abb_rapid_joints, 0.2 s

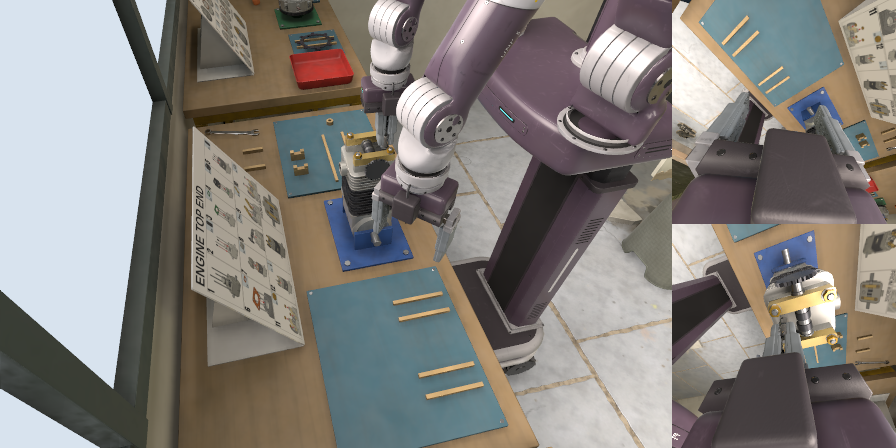R joints -32 16 33 101 1 30 -53, 358 0 269, 0 1 -100, 100 -10 0, 9. L joints 13 14 32 103 0 31 31, 399 269 282, 0 0 -100, 70 -72 0, 94. Torso joints 824. Base. Camera 587 657 787, -12 -65 -75, -98 21 -2
T_ROB_R: MoveAbsJ [-32.0,15.7,33.2,101.4,0.7,29.6,-52.9], vmax, fine, tool0;
T_ROB_R: g_MoveTo 8.6;
T_ROB_L: MoveAbsJ [13.2,13.5,32.1,103.1,0.1,31.0,30.8], vmax, fine, tool0;
T_ROB_L: g_MoveTo 94.0;
Set_torso [824.2];
Set_base [0.0,0.0,0.0];

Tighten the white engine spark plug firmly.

T_ROB_R: MoveAbsJ [-32.0,15.5,33.2,101.7,0.6,29.3,-25.3], vmax, fine, tool0;
T_ROB_R: g_MoveTo 0.5;
T_ROB_L: MoveAbsJ [13.2,13.4,32.2,103.2,0.1,30.9,30.9], vmax, fine, tool0;
Set_base [-0.1,-0.1,0.0];
